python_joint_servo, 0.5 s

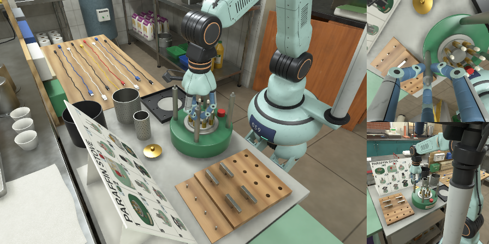R joints -4 7 98 0 64 169, 437 32 187, 0 0 -100, -97 -26 0, 13, tips 0 -14 146, 12 7 147, -13 6 147. Torso joints 216. Base. Camera 789 478 627, -43 -64 -64, -83 56 0
arm.servo_j([-0.071, 0.128, 1.719, -0.008, 1.122, 2.953])
arm.gripper.move(0.013)
arm.move_thumb(0.000, -0.014, 0.146)
arm.move_index(0.012, 0.007, 0.147)
arm.move_middle(-0.013, 0.006, 0.147)
torso.move(0.216)
base.move(0.000, 0.000, 0.000)

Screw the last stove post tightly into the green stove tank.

arm.servo_j([-0.072, 0.129, 1.717, -0.012, 1.126, 2.312])
arm.gripper.move(0.022)
arm.move_thumb(0.000, -0.019, 0.147)
arm.move_index(0.017, 0.010, 0.147)
arm.move_middle(-0.018, 0.009, 0.147)
